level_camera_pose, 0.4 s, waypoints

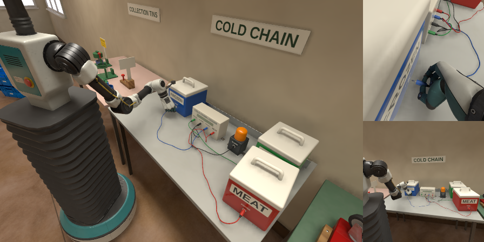R -43 732 1123, 9 89 46, 55 34 -76, 1, tips 17 34 106, 19 56 108, 7 45 63, -10 43 55, -22 42 50. Base. Camera 771, 2 60 80, 100 -4 0
R489683531509589546555534424001t500500500i500500500m500500500r500500500l500500500 B500500500

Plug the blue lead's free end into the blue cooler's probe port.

R490683531509589546555534423000t501509495i501492495m500500499
